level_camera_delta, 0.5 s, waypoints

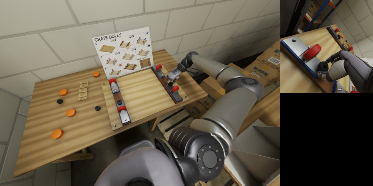R 213 522 414, -1 100 0, -92 0 -39, 16, tips 13 20 104, 12 59 105, 5 38 53, -9 36 47. Base. Head -23 57. Camera 593, 0 84 54, 100 0 0

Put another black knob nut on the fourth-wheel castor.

R500501500500500500510t500493500i500506500m500500504r500499504 B500500500
